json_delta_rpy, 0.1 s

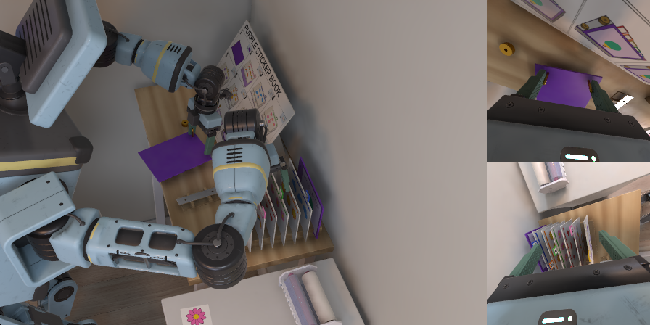R 523 -305 1034, 16 -20 -97, -92 33 -22, 110. L 570 63 867, -15 1 -99, -2 -100 0, 84. Base. Camera -68 -1040 2154, 40 55 -73, 83 -55 4

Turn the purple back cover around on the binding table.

{"left": {"position": {"x": -2.1, "y": -8.9, "z": 0.1}, "rotation": {"roll": 0.0, "pitch": 0.0, "yaw": -8.7}, "grip": 0.69}}
